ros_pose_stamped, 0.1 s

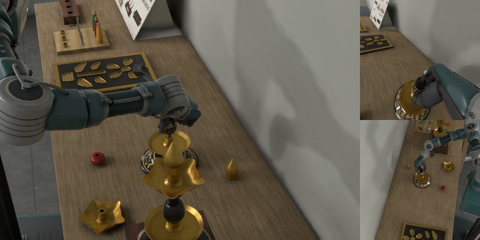R 465 -186 127, -29 29 -91, 71 71 0, 22, tips 14 21 124, 14 70 125, 7 45 63, -10 43 56, -22 42 51. Base. Camera 402 -1246 888, 7 81 -58, 100 -8 0
pose: {position: {x: 0.4650, y: -0.1858, z: 0.1273}, orientation: {x: -0.374, y: -0.904, z: -0.079, w: 0.192}}
gripper: {position: 0.0215}
thumb: {thumb_x: 0.0139, thumb_y: 0.0210, thumb_z: 0.1241}
index: {index_x: 0.0144, index_y: 0.0702, index_z: 0.1253}
middle: {middle_x: 0.0065, middle_y: 0.0449, middle_z: 0.0632}
ring: {ring_x: -0.0103, ring_y: 0.0428, ring_z: 0.0561}
little: {little_x: -0.0221, little_y: 0.0419, little_z: 0.0505}
base: {forward: 0.0000, left: 0.0000, turn_left: 0.000}

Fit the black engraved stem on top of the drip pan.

pose: {position: {x: 0.4643, y: -0.1857, z: 0.1106}, orientation: {x: -0.375, y: -0.904, z: -0.079, w: 0.191}}
gripper: {position: 0.0062}
thumb: {thumb_x: 0.0171, thumb_y: 0.0382, thumb_z: 0.1201}
index: {index_x: 0.0177, index_y: 0.0510, index_z: 0.1204}
middle: {middle_x: 0.0066, middle_y: 0.0444, middle_z: 0.0632}
ring: {ring_x: -0.0104, ring_y: 0.0430, ring_z: 0.0561}
little: {little_x: -0.0217, little_y: 0.0420, little_z: 0.0504}
